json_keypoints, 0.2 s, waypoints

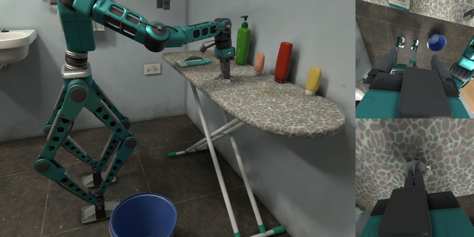R 628 -278 778, 17 -1 -98, -7 -100 0, 7. L 403 -72 1051, 0 0 -100, 0 -100 0, 94. Camera 69 -1242 1113, 29 84 -45, 95 -33 0
{"right": {"points": [607.2, -276.4, 896.4, 629.1, -264.4, 778.2, 627.3, -291.8, 778.3]}, "left": {"points": [403.5, -72.3, 1170.9, 403.4, -129.3, 1050.9, 403.4, -15.3, 1050.9]}}

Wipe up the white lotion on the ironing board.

{"right": {"points": [607.1, -276.6, 915.4, 629.1, -264.6, 797.3, 627.3, -291.6, 797.3]}, "left": {"points": [403.4, -72.3, 1171.0, 403.4, -129.3, 1051.0, 403.4, -15.3, 1051.0]}}
